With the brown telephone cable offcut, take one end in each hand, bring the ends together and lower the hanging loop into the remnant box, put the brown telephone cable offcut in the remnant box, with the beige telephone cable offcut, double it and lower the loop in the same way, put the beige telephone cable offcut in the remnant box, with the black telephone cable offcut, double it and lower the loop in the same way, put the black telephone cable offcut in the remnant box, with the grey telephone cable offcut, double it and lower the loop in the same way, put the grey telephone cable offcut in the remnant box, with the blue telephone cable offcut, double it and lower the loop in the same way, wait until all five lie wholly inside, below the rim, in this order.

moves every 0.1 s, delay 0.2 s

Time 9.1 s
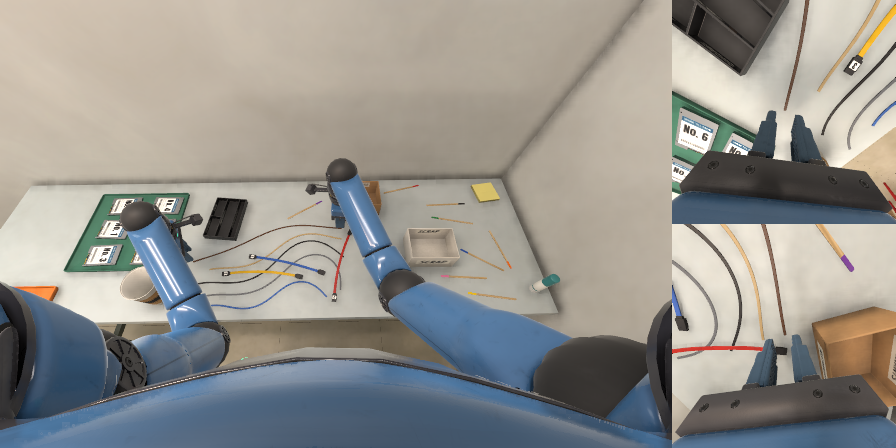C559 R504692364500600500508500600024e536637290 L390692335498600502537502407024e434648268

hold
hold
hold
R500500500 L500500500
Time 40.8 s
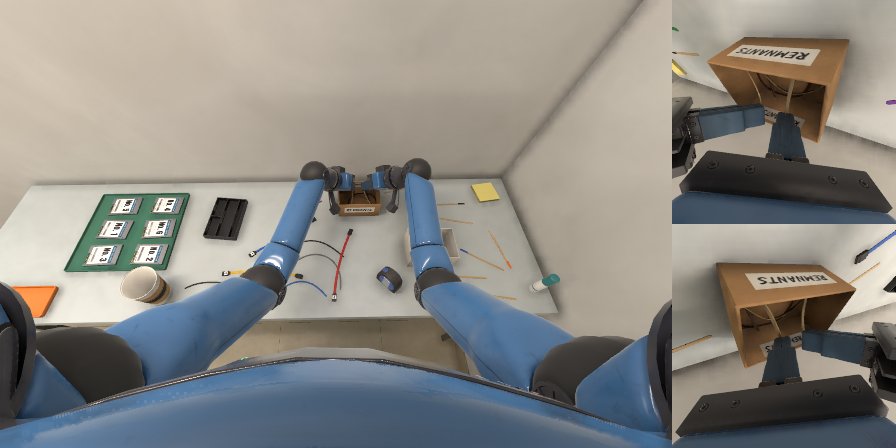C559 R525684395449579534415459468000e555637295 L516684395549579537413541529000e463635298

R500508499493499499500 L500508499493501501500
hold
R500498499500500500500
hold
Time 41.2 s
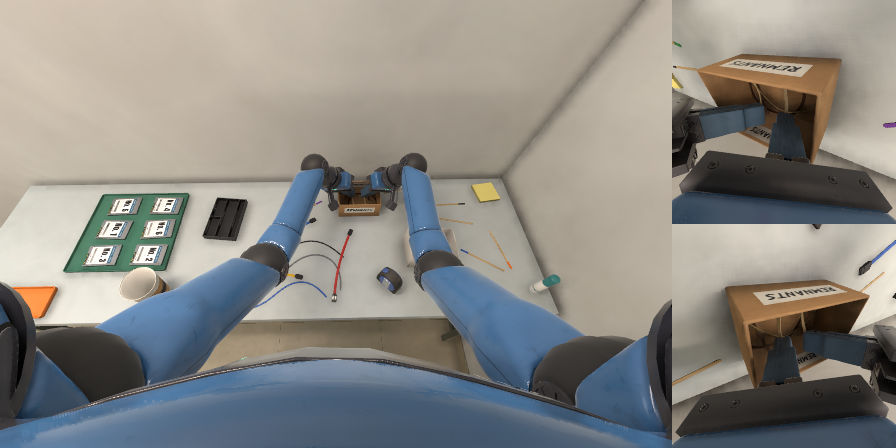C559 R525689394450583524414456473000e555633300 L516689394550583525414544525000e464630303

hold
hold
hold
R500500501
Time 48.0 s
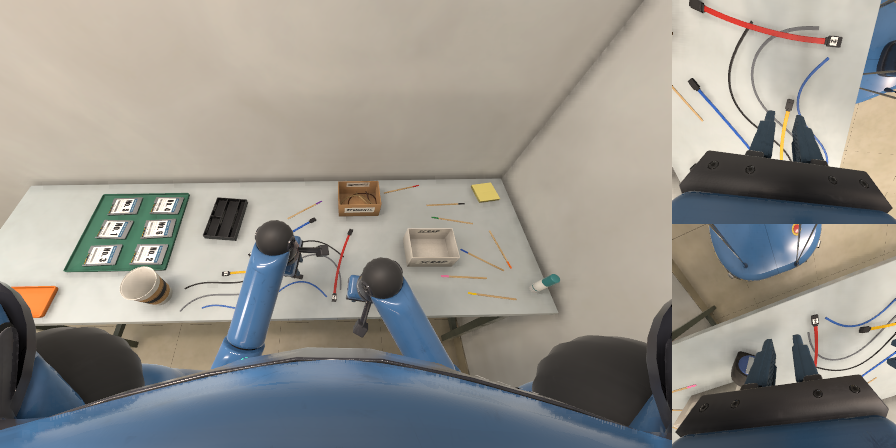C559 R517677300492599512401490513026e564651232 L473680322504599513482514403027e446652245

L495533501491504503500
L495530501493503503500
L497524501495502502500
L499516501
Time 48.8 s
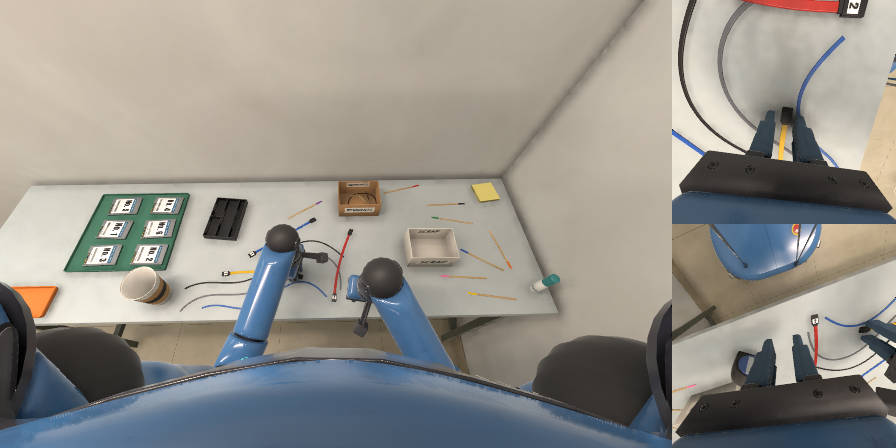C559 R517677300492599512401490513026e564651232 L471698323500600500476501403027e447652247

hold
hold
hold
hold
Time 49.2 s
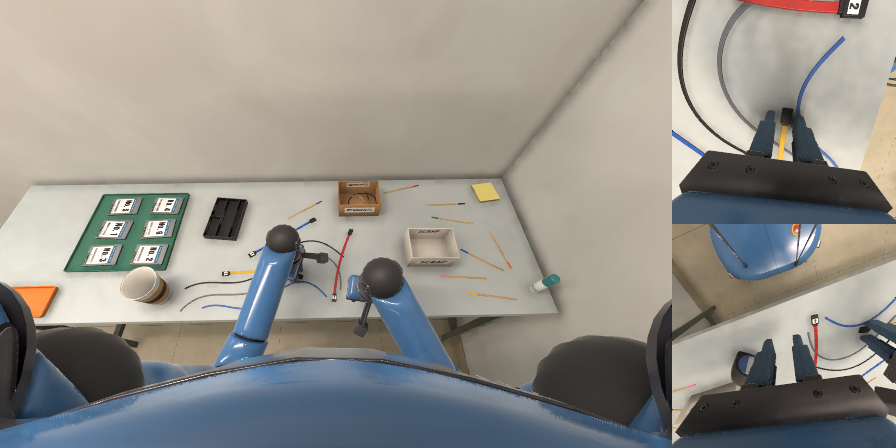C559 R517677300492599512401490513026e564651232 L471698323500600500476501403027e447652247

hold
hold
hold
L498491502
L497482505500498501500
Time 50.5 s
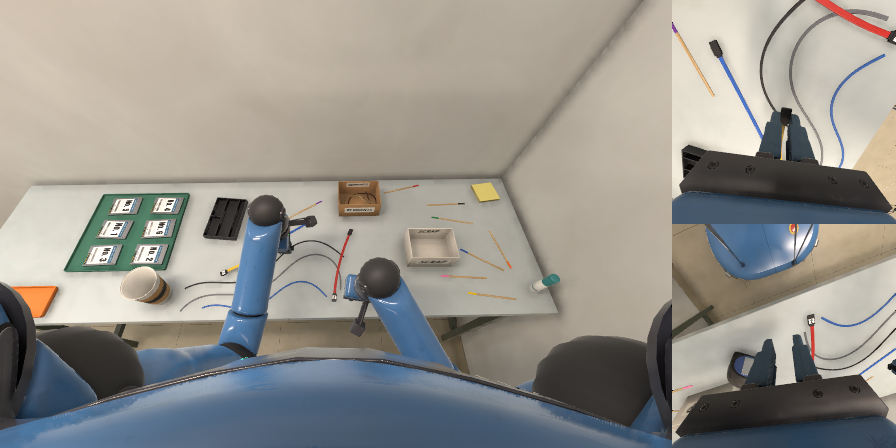C559 R513677302491599513401489513026e562651235 L462681344501600509519509402013e450650265

R480501507 L483521536494478500500
R480501507499499500500 L484526532496481500500
R482501506499499501500 L487527524498485500500
R485501505 L490524516500489500500
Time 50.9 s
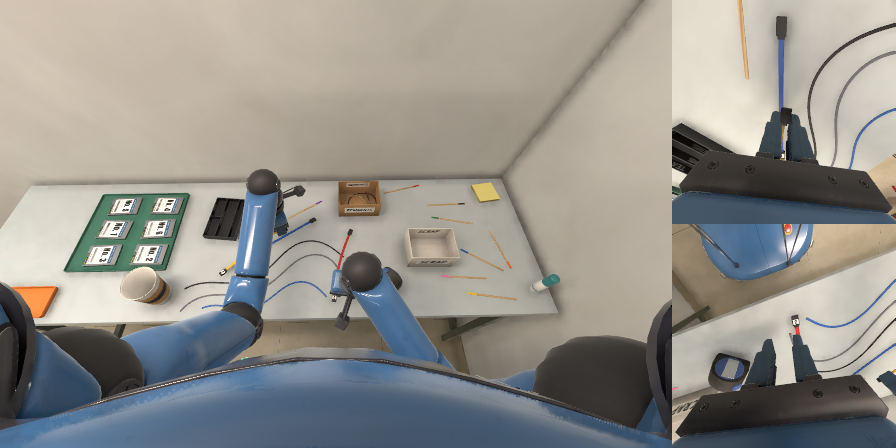C559 R504678304491599512401490512026e557652242 L455690360500600500550500413013e450645282

R489500503 L495517507
R493500502 L499508502501499501517
L501503500
hold
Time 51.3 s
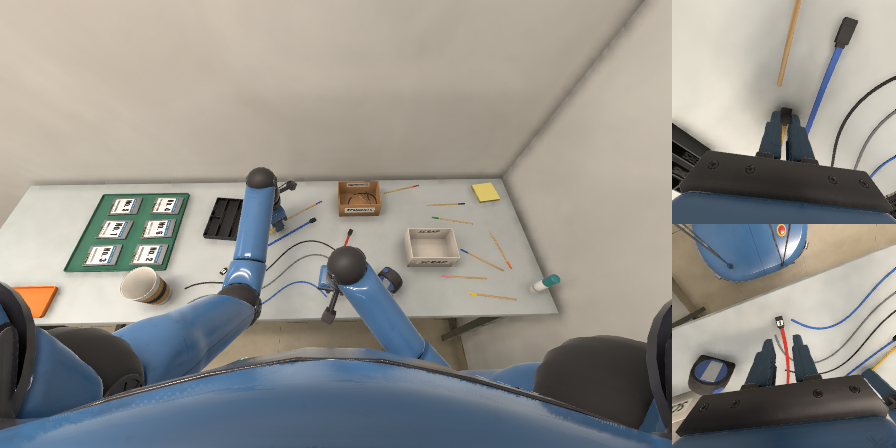C559 R500678306490599511401489512026e555652245 L453697365500600499559499419013e449643285

hold
hold
hold
hold
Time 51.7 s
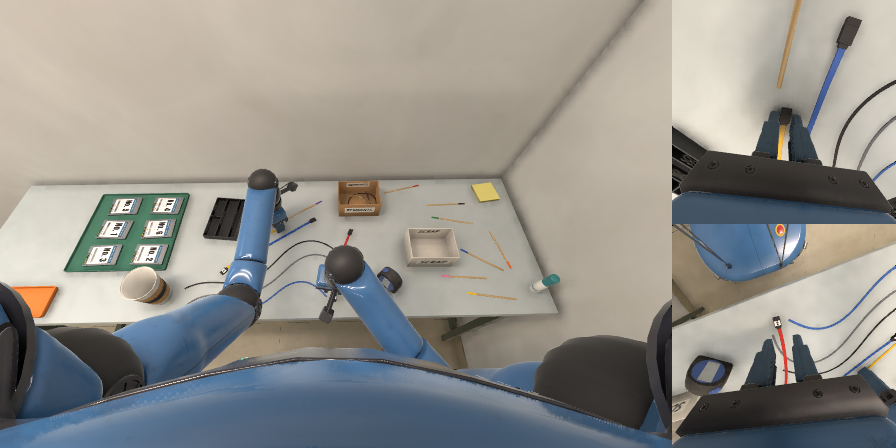C559 R499678306490599511401489512026e554652246 L453698365499600500559500419030e449643285

hold
R500508499498500499500 L500495500
R501517499497500498500 L499489499
R502526498495500496500 L497481498
R502533497493500494500 L494475494500501500500
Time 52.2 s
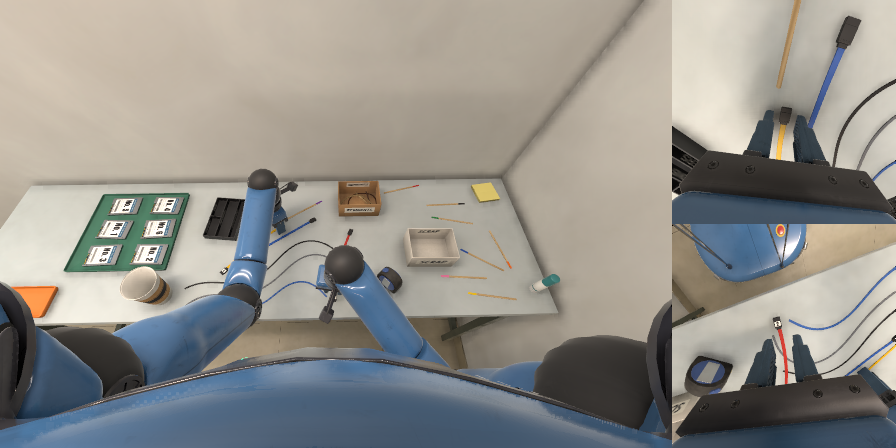C559 R499681306491599509401490512026e554652246 L453696365499600500558500419030e449643285

R501530498494500494500 L486472487502504500500
R501524498496500496500 L477472480505506500500
R500516498498500498500 L468477472506508500500
R500509499500500499474 L462483465507510501500
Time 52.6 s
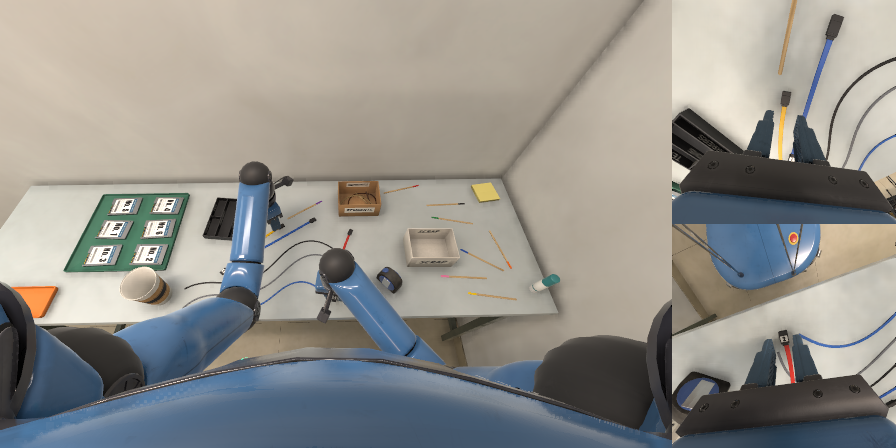C559 R500694305499600500401499513026e553652247 L448685361499600503555503417030e447646280

L459491462505511503500
L457497461503511504497
L456500462501511504500
L456502462500511504495
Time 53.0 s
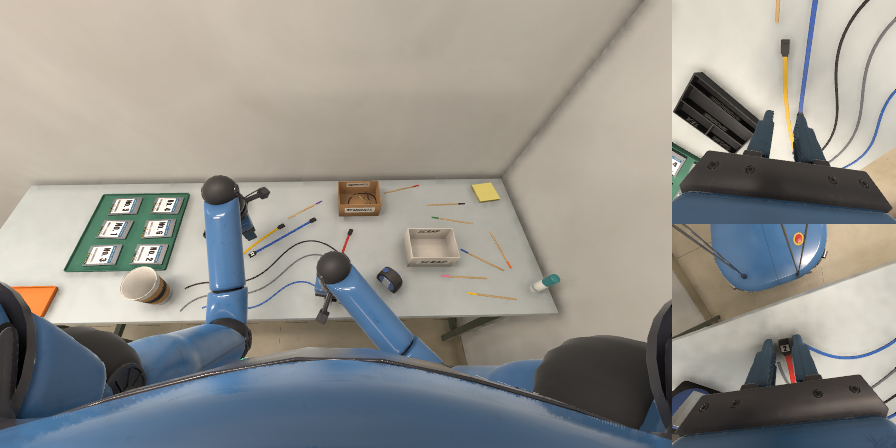C559 R500697305500600500401500513026e553652247 L429679344498599513540512409030e444650264

R500500500 L457502461499511504500
L457501461498511504500
L461500465498510504500
L466499470499509503500
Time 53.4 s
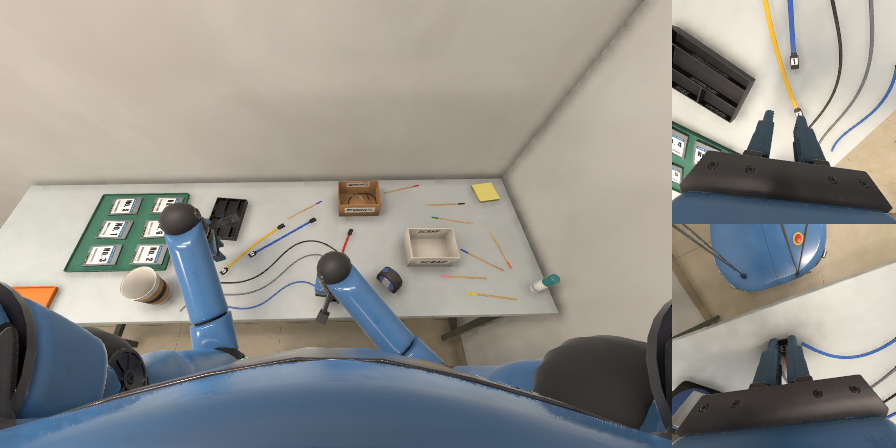C559 R500698305500600500401500513014e553652247 L410679327495599513524514404030e444652253

L476499479499506503500
L485499487499503502500
L493500494499502501500
hold
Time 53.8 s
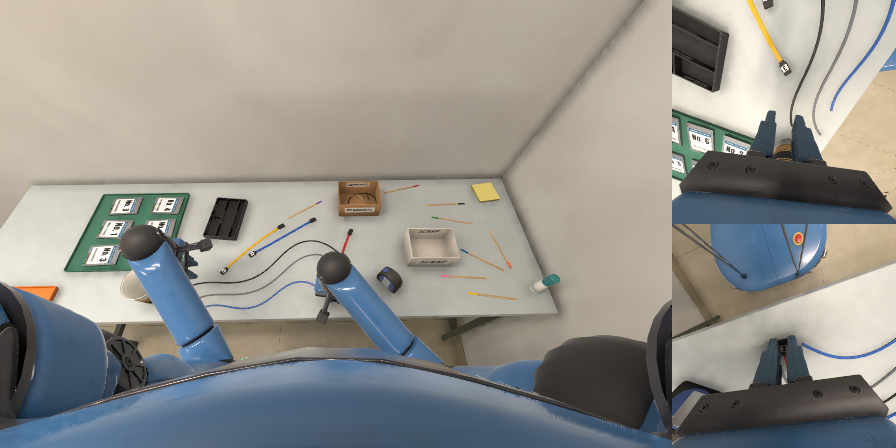C559 R500698305500600500401500513014e553652247 L399678317493599512514513402025e445652250

L500500500500500501500
hold
hold
R502494501500499501500
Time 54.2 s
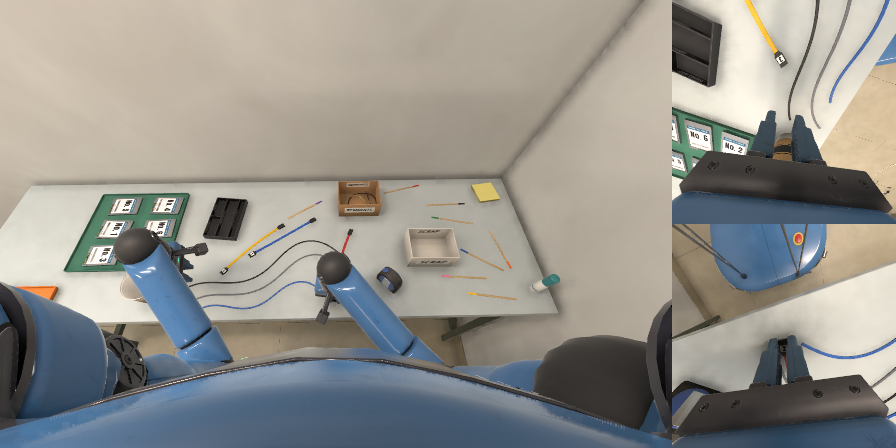C559 R500698305500600500401500513014e553652247 L398678317492599512513513402025e445652250

R506488502500497501500
R514482501501493501500
R522481500502489501500
R529491498501485500500
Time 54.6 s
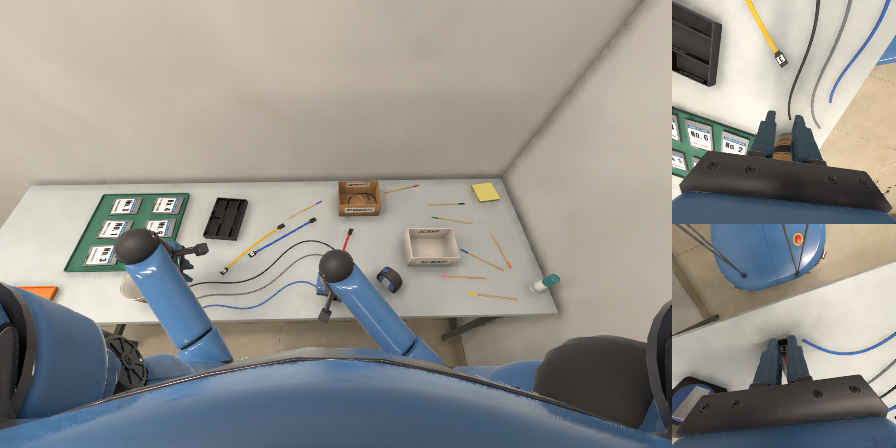C559 R502694306499600500400499509014e554652246 L398678317492599512513513402025e445652250

R532504497500484499500
R528514497499485498500
R522519497499488498500
R513515497500493499500
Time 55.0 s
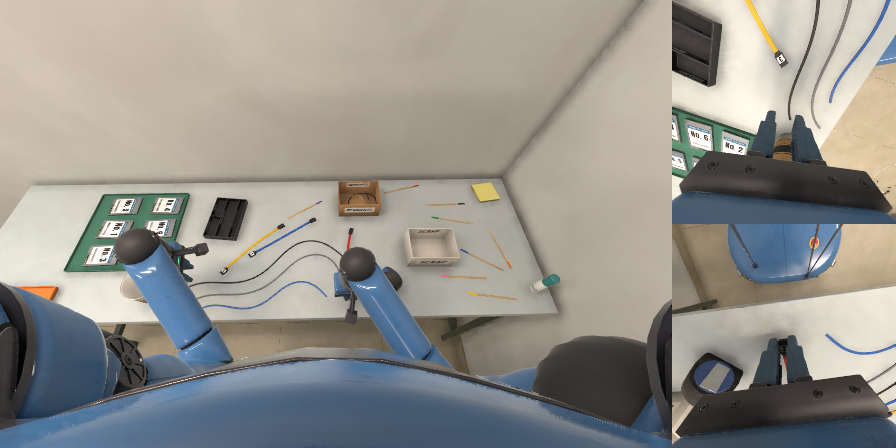C559 R514692305498600501401498487014e559652239 L398678317492599512513513402025e445652250

R505509498500498500517
hold
R500501500
hold
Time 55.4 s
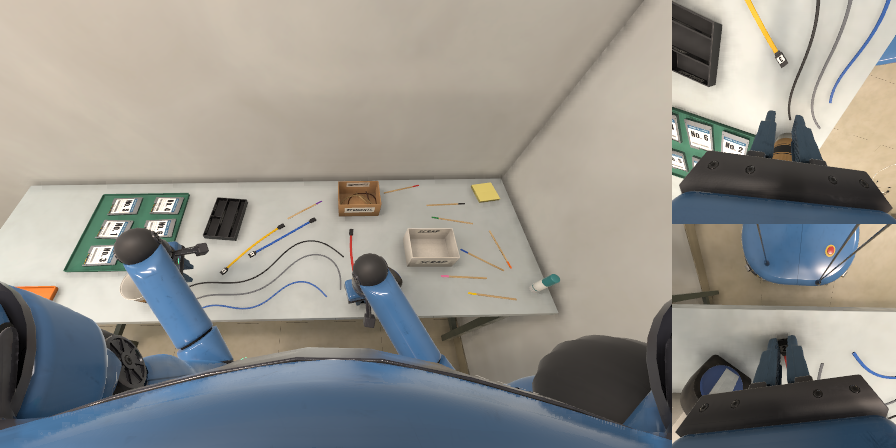C559 R519698304499600500402499478014e560651236 L398678317492599512513513402025e445652250

hold
hold
hold
hold
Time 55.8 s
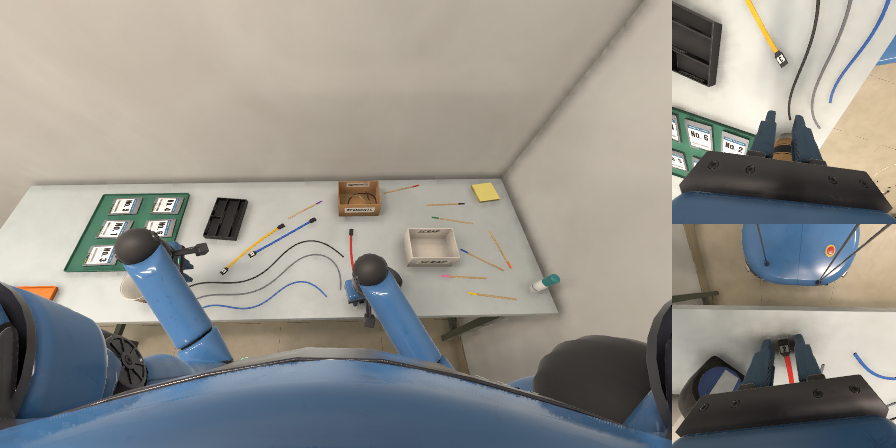C559 R519698304500600500402500479031e560651236 L398678317492599512513513402025e445652250

R500494499
R500488500501500500500
R500481502502503500500
R499475504503508501500
R497474508504516503500
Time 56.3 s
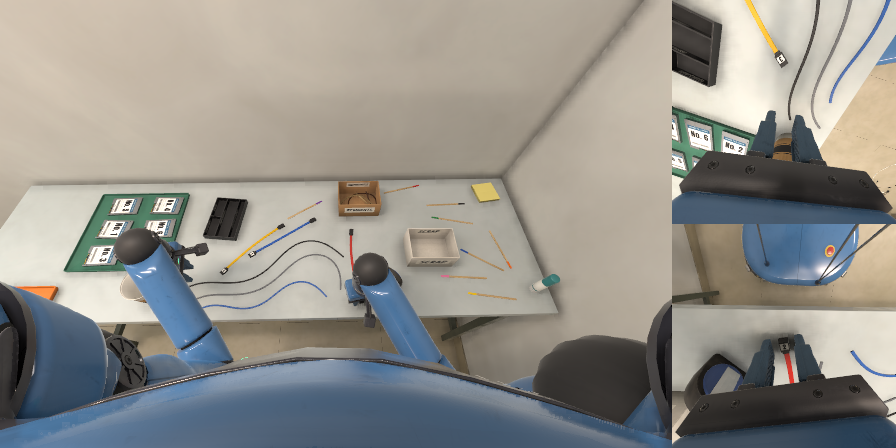C559 R519693304500600501402500480031e560651237 L398678317492599512513513402025e445652250

R495475512504523505500
R494478515504529505500
R494483516503533505500
R494488517502534505500
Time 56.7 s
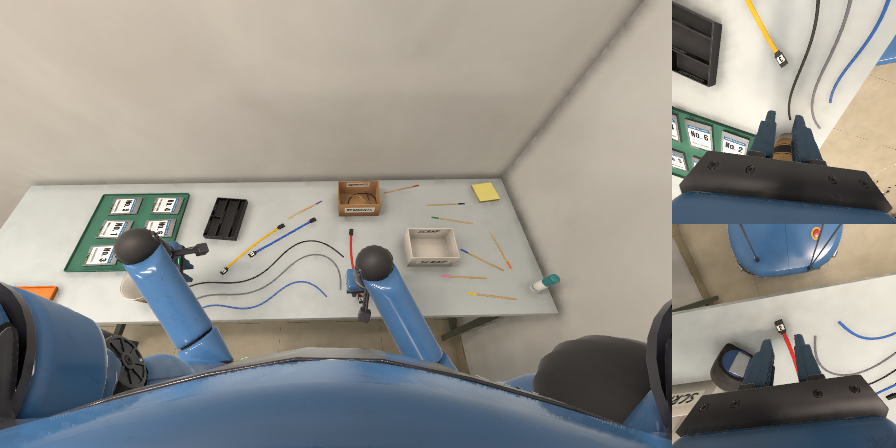C559 R518683308495600507400495507031e558652240 L398678317492599512513513402025e445652250

R494493517501534505497
R494497518499534505497
R494500517498534504500
R494500517498534504500
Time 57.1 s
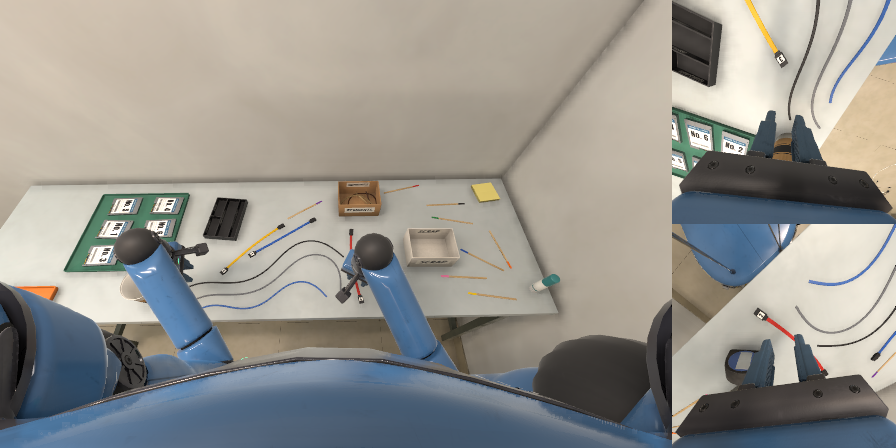C559 R515679317493599513422487561031e555652245 L398678317492599512513513402025e445652250

R493500517498534504500
R494501517497534504500
R494501517497534504497
R494501517497534503500
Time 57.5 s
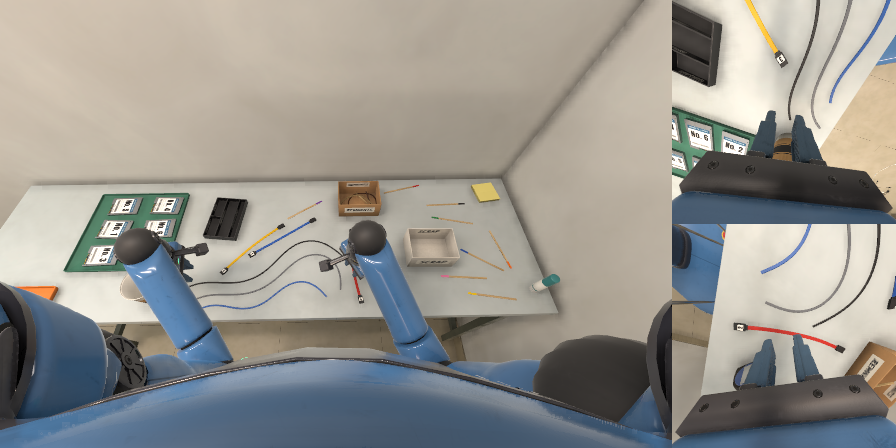C559 R512679323494599512458487590028e551652253 L398678317492599512513513402025e445652250

R494501517498534503500
R494499517498534503500
R494498517498533503500
R494497515498530503500
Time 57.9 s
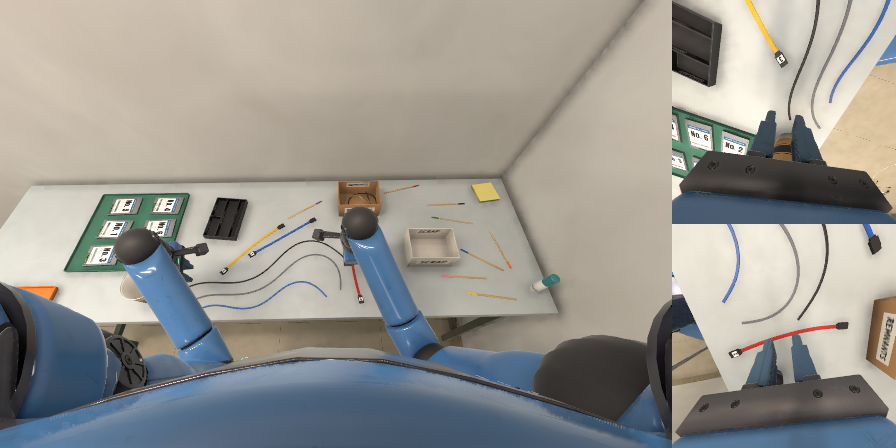C559 R510679331495599511509490599025e547650260 L398678317492599512513513402025e445652250

R495497513499526503500
R497498509500518502500
R498498505500511501500
R499499502
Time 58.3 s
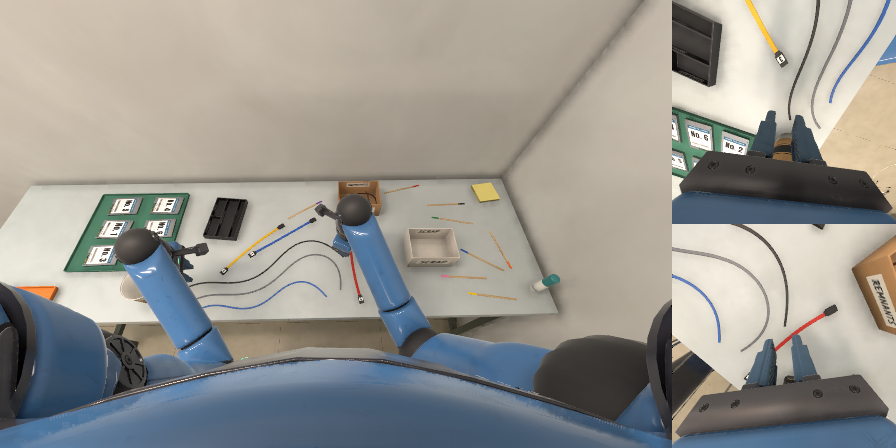C559 R507678338495599510552494585025e544649265 L398678317492599512513513402025e445652249

R500500500500501500500
hold
R500499500
R500501500500501500500
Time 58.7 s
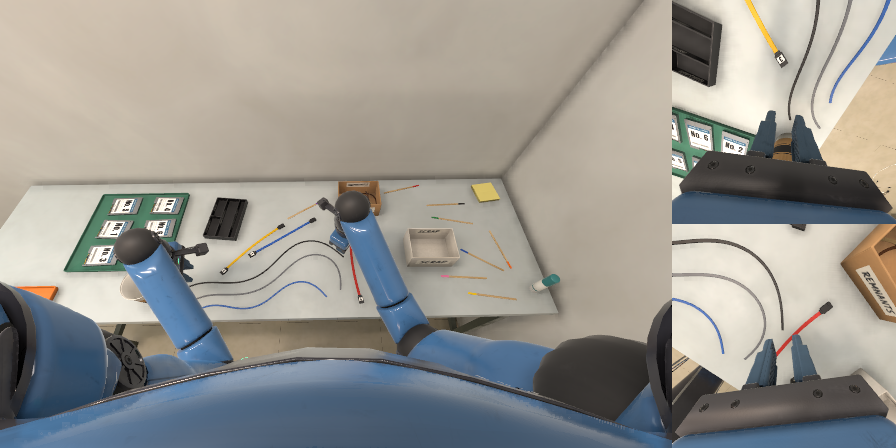C559 R507678338495599510556494583025e544649266 L398678317492599512513513402025e445652250

R499509500499503500500
R498519501497506500500
R497530501494510498500
R497536502493513497500
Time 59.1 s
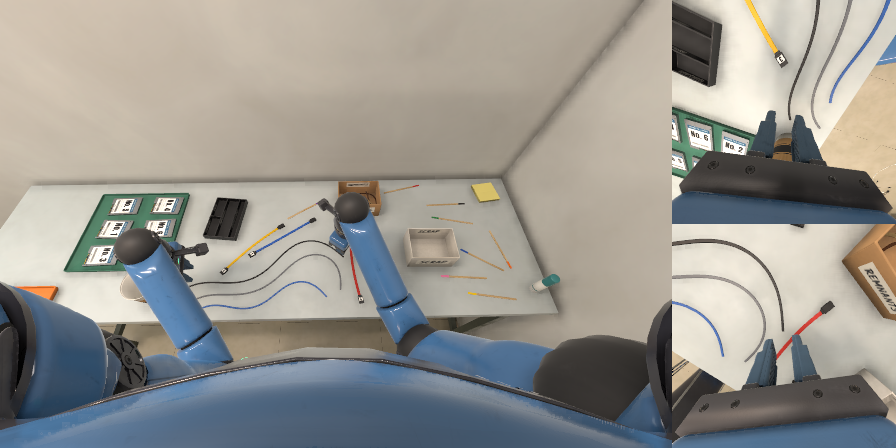C559 R507682339496600508560496580025e544649266 L398678317492599512513513402025e445652250

R497532502495510498500
R499523501497506499500
R500514500
R500507499500501500500
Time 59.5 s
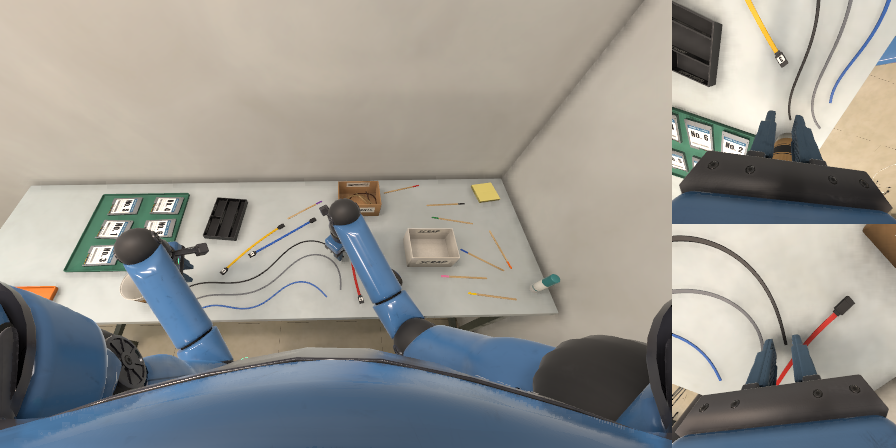C559 R506696339500600500571500571025e543648269 L399678317492599512513513402025e445652249

R500503499
hold
R500500500500500500476
hold
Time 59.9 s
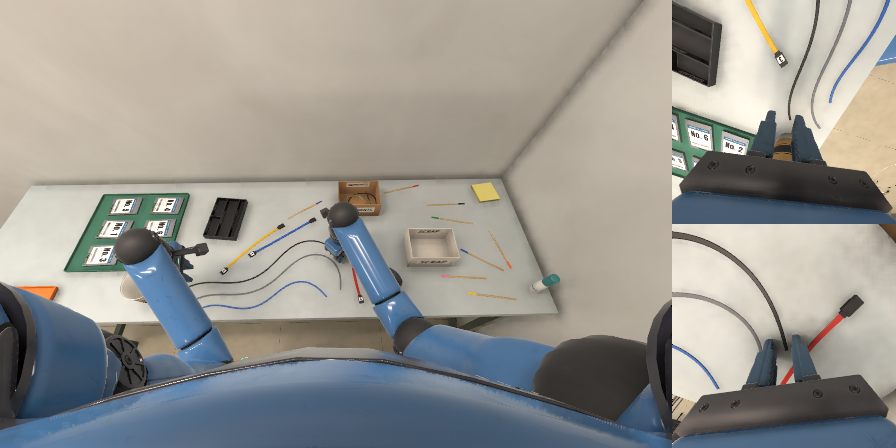C559 R506698339500600500571500570025e543648269 L398678317492599512513513402025e445652250

hold
hold
hold
hold
hold
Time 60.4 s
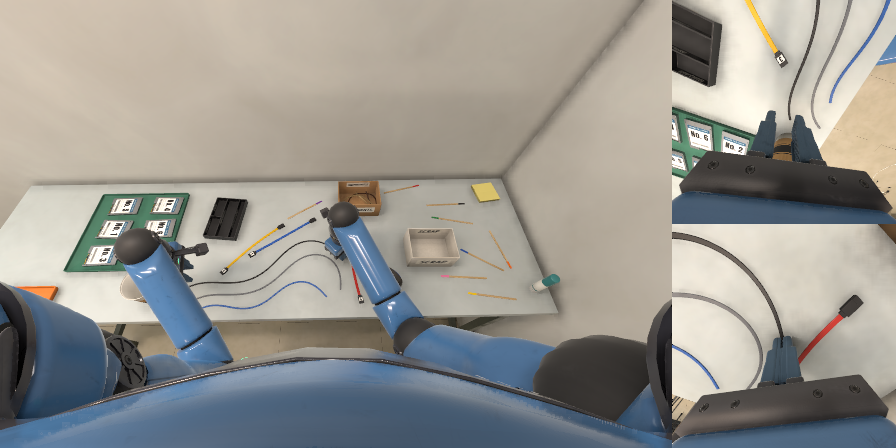C559 R506698339500600500572500570000e543648269 L398678317492599512513513402025e445652250

hold
R500496501500496500500
R501491501500490500500
R503482502500483500500
R505475503501478501500
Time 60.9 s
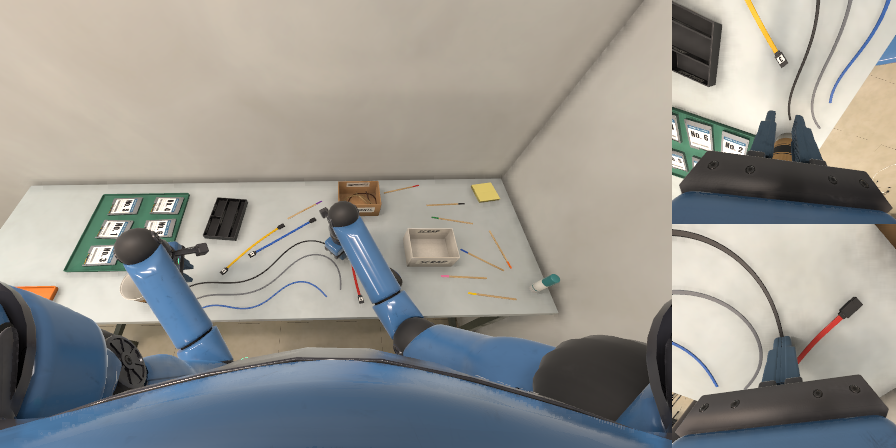C559 R506696339500600500566500575000e542648269 L398678317492599512513513402025e445652250

R508472505503475501500
R511473506504473501500
R515476509505473501500
R518478511506473500500
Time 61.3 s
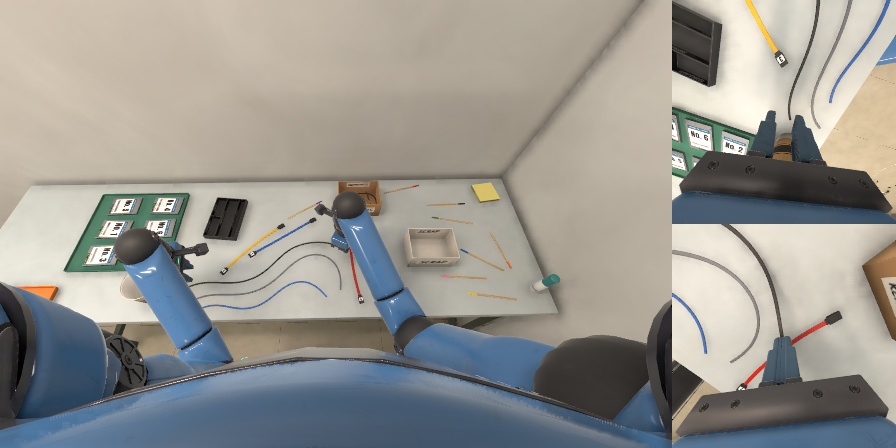C559 R510683342497600505529496596000e543648270 L398678317492599512513513402025e445652250

R518480511507474499500
R517482510507476499500
R513486507505482499500
R508491504503489499500
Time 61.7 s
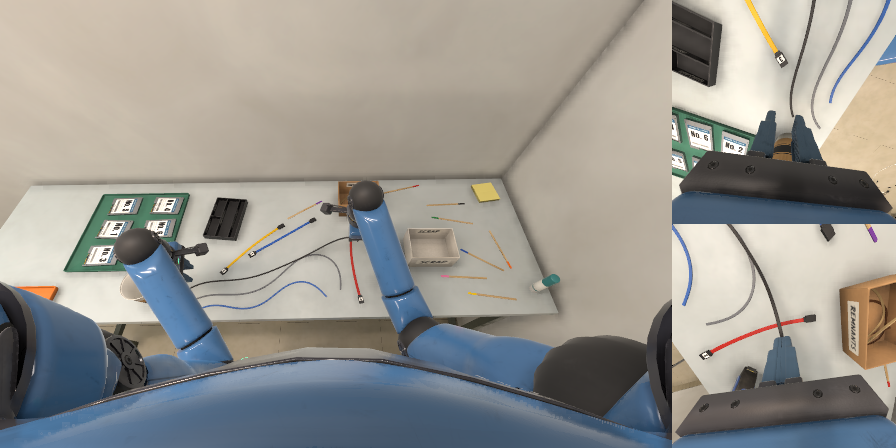C559 R517676346495599513496487599000e546648269 L398678317492599512513513402025e445652250

R504496502502495500500
hold
hold
hold
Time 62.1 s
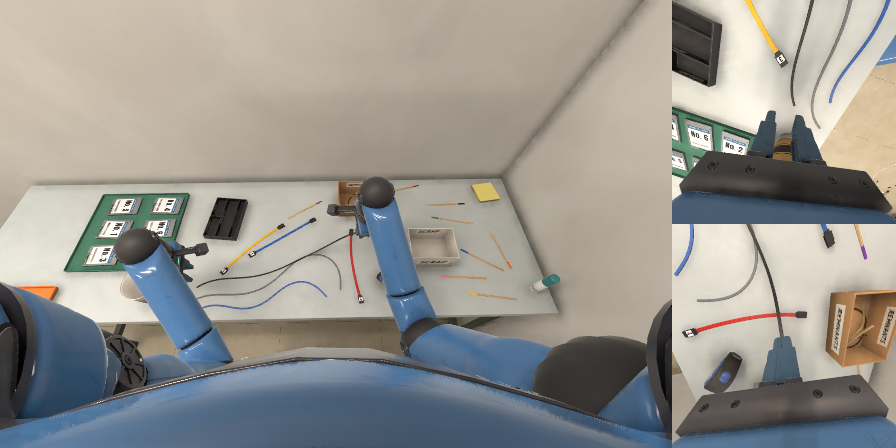C559 R519673347494599516485484598000e547648269 L398678317492599512513513402025e445652250

L500509499499495499500
L500520497497490498500
L501530495494485497500
L500536495492482497500
L500532496493485498500
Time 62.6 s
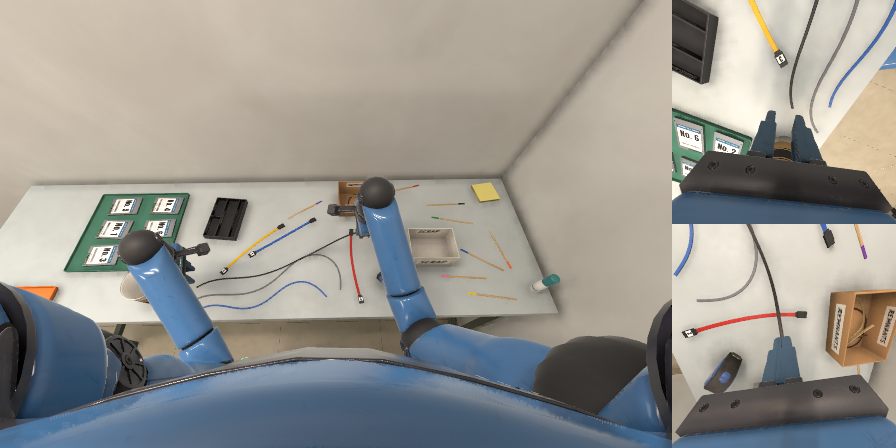C559 R519673347494599516485484598000e547648269 L398684316493599508523510403025e446652249

L500523497496491498500
L500514498498496499500
L500507500499499500475
L501503500
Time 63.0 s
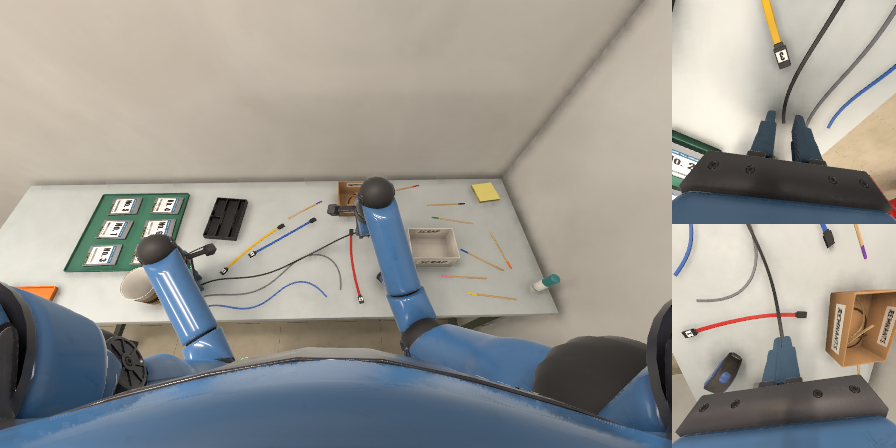C559 R519673347494599515485484598000e547648269 L399698314496600498542500409025e445652250

hold
L500501500500500500500
hold
hold
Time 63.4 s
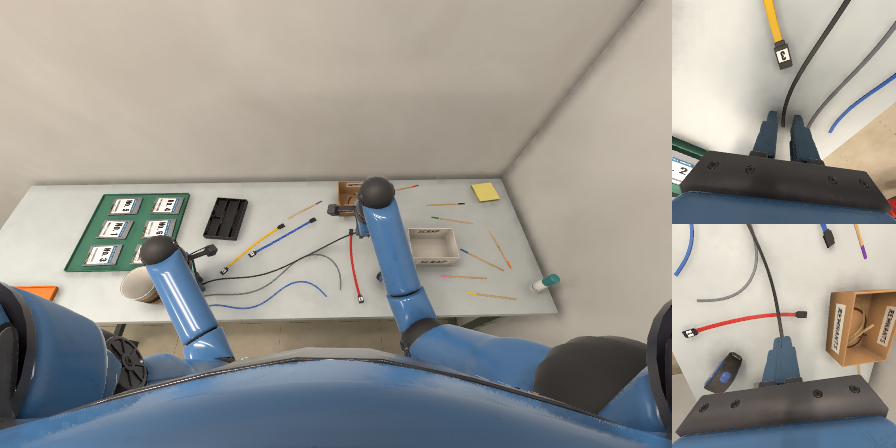C559 R519673347494599516485484598000e546648269 L398698315496600498542500409007e445652251

L501501498
hold
hold
hold
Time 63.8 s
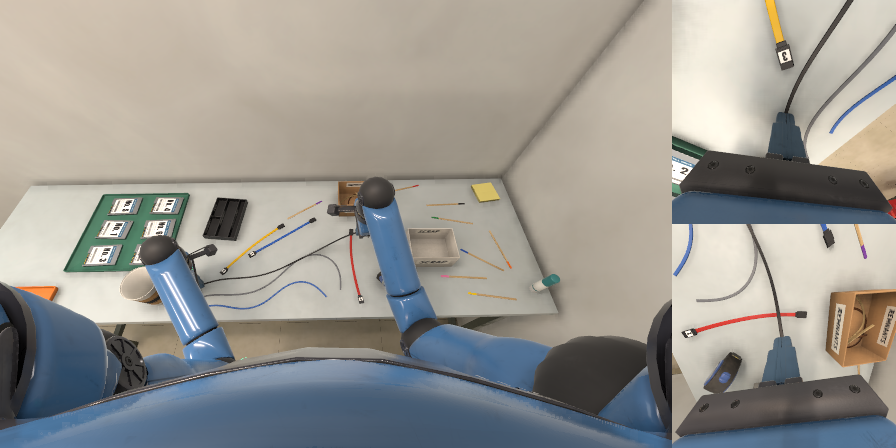C559 R519673347494599516485484598000e547648269 L398698315496600498542500409000e445652250

R498498500502498500500 L502495499501502499500
R497497499503496501500 L503487499502505499500
R495495498504493501500 L505472501505510500500
R493492498504491501500 L508458502509513500500
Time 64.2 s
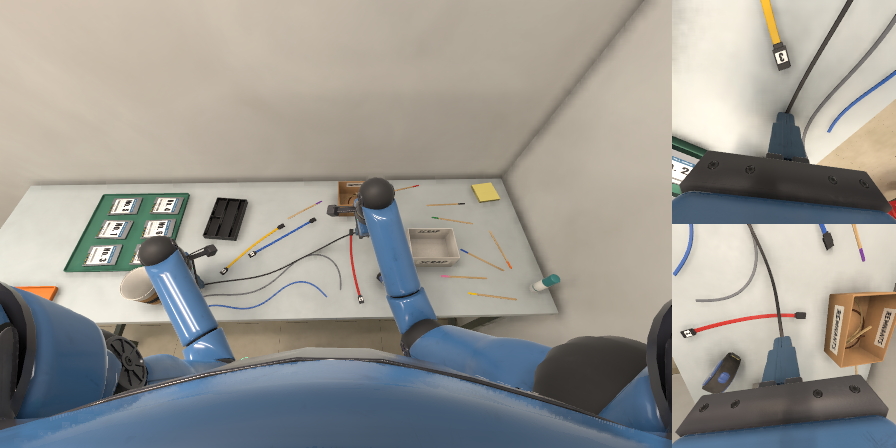C559 R518673347493598518481481596000e547649268 L400694315496600501537502407000e445652250

R490487497505489502500 L511448503514516503500
R487483496506488502500 L514443505517517506500
R483475495507488502500 L519442507518516507500
R479466495508489503500 L522444512518515507500
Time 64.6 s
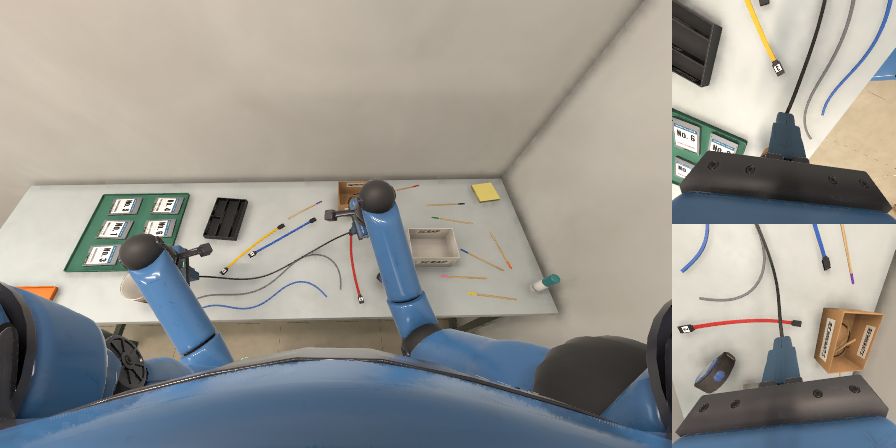C559 R514667346487596524468473591000e547649266 L404674316494598520517521404000e448652245

R476458496511491504500 L520446527517513506500
R474453496513492505500 L517447542517512506500
R473450496514492505500 L517448550516511505500
R473450496514492506500 L520450552515511503500
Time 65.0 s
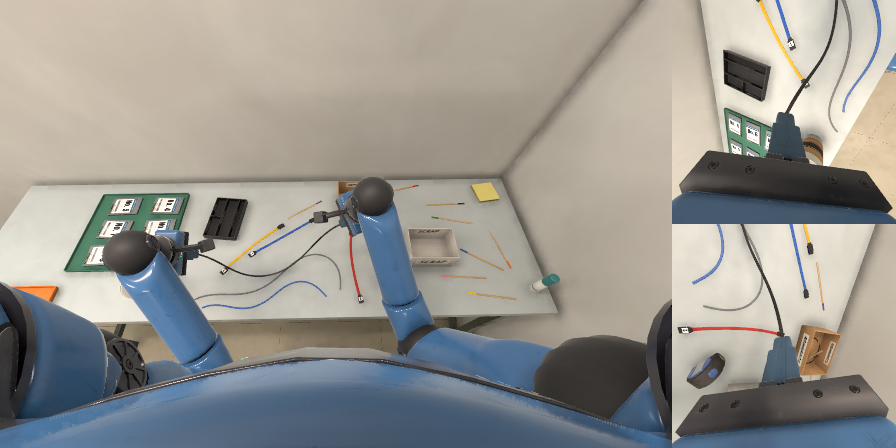C559 R502647344476589539456455578000e544648268 L413647330491587549492548413000e446652248

R476452498514492505500 L527452548514512502500
R481457502513492504500 L534456541513513502500
R491466509511491501500 L545465531510516501500
R501476517509489497500 L554475522507518500500
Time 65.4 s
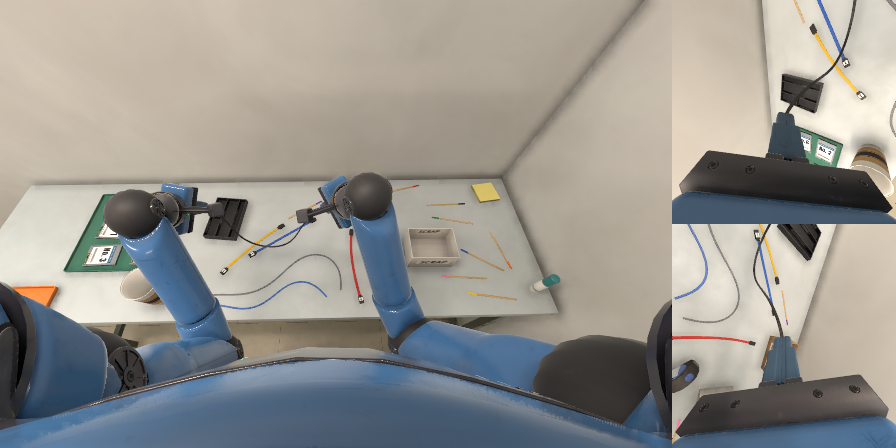C559 R493627344465578552451438561000e538646272 L427627349499575566474564427000e441650266

R511486525507488494500 L559486513505520500500
R518494531505488492500 L561493506503522501500
R520496533505487491500 L559496503502522502500
R520496533504487492500 L555497504502521503500
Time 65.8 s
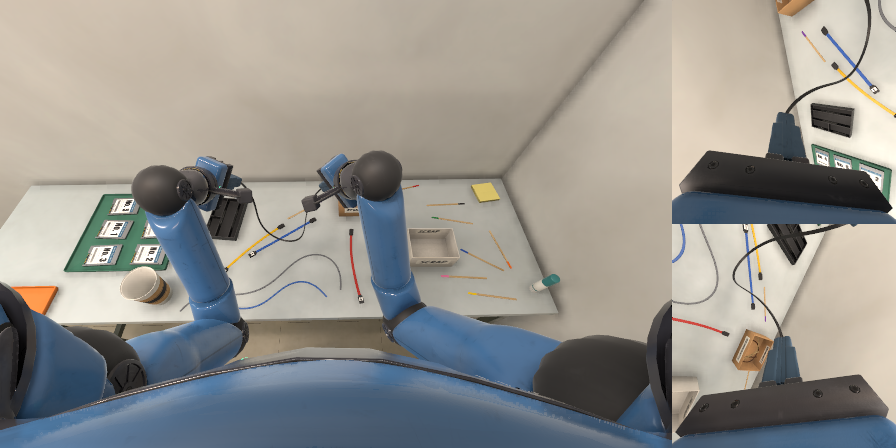C559 R497622353464576554437437546000e538643281 L449622354516571568456567440000e444648273

R520496533504487493500 L551497514501521505500
R521496533505486493500 L548496526500522506500
R521496533506486494500 L547497535499521506500
R520497533507487496500 L547497540499521507500
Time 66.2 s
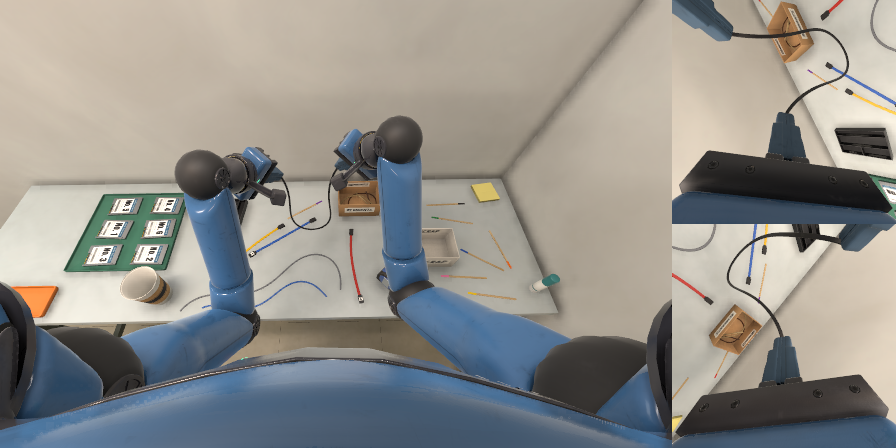C559 R506620368461577551422443527000e542638292 L472620361532572561435564459000e450645282

R520496533510488497500 L548496541503520507500
R521495532512488497500 L548496540508519507500
R521495531514488497500 L547496539514517507500
R520495531514489497500 L546496539517516506500
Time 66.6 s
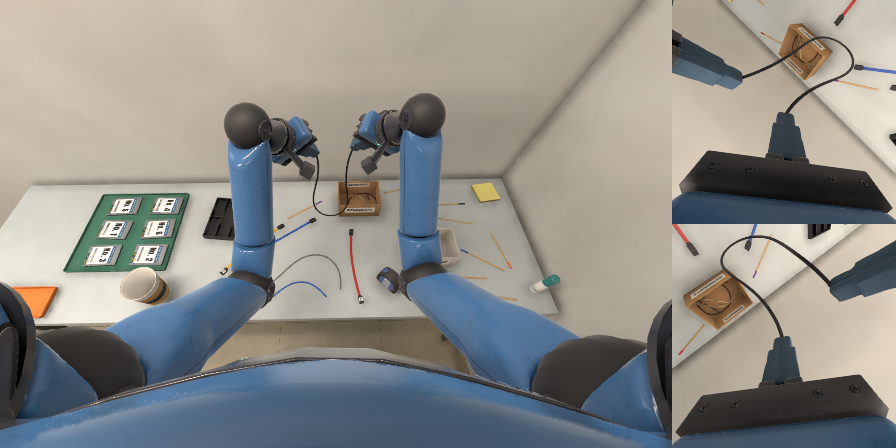C559 R515618383456572553416446503000e548635297 L494619378541574553419557484000e458636296

R518497529513490497500 L541497536517514505500
R515497525511492497500 L535498532515511505500
R510498517508494497500 L524499523511508504500
R506498510505497498500 L514499513507505502500
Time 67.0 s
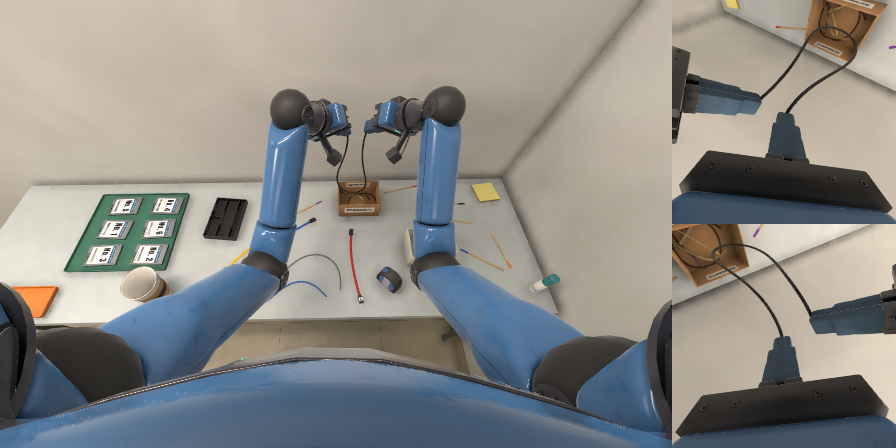C559 R523617396450564559415452480000e554632301 L512617394547564560414549515000e465632301

R502498504 L506499505
R500499500501500500500
L499500500501500500500
hold
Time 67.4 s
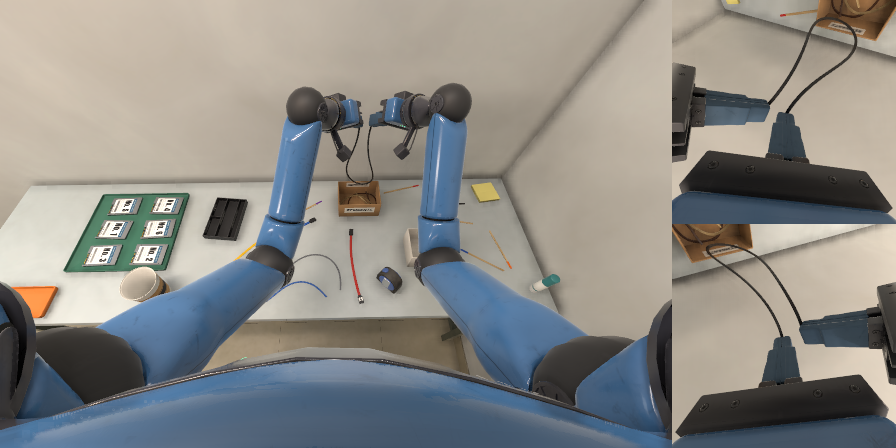C559 R525617399449562560415454475000e555632302 L516617398549562562414546522000e467630302

hold
hold
hold
hold
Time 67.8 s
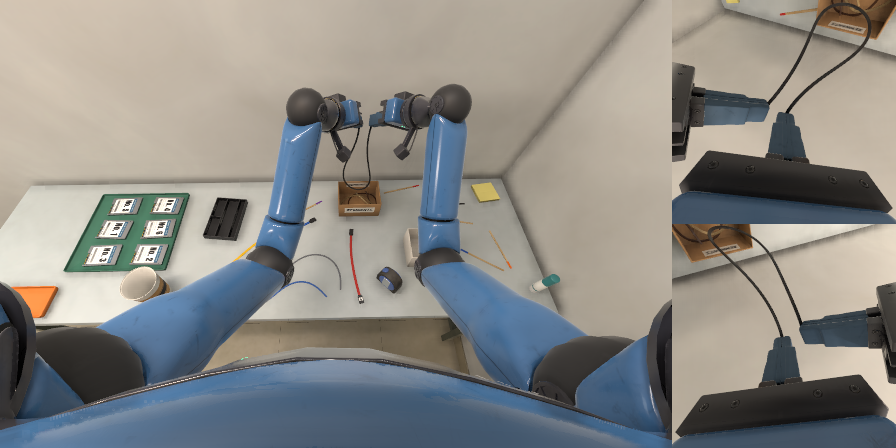C559 R525617399449562560415454475000e555632302 L516617398549561562414546522000e467631302

hold
hold
hold
R501505499 L500506499
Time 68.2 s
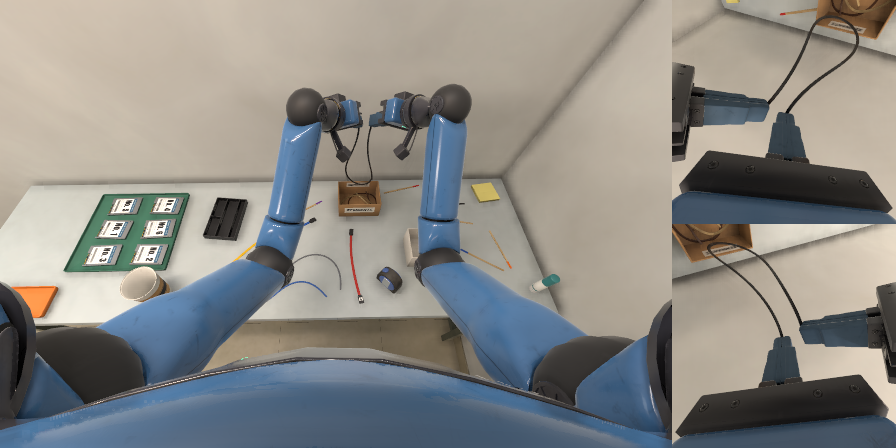C559 R525617399449562560415454475000e555632302 L516617398549561562414546522000e467631302

R501513497 L500513497
R502522495 L500521496
R501528495500500501500 L499526497
R496526503 L494526505
